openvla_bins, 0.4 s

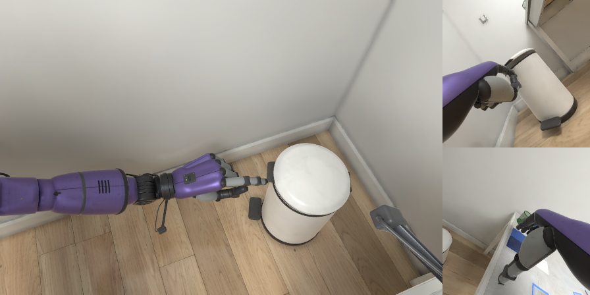R 370 195 472, 18 44 88, 92 -40 1, 168, tips 26 -19 216, 37 182 218, 7 183 219, -22 184 213, -49 181 180. L 61 146 1225, 71 18 68, -67 47 57, 0, tips 57 -136 165, 50 -192 212, 9 -70 112, -17 -66 103, -38 -66 95. Camera 1348, 1 -51 -86

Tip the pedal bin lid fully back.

128 128 128 128 128 128 255 128 128 128 128 128 128 128 128 128 128 128 128 128 128 128 133 104 86 130 132 126 0 128 128 128 128 128 128 128 128 128 128 128 128 128 128 128
